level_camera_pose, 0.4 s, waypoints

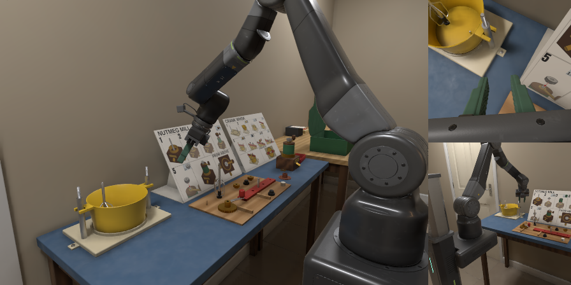R -110 240 864, -51 86 3, 6 0 100, 30. Base. Camera 434, 0 21 98, 100 0 0
R473560466449586503506500600030 B500500500

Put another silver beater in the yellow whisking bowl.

R497560482450587504508500600030
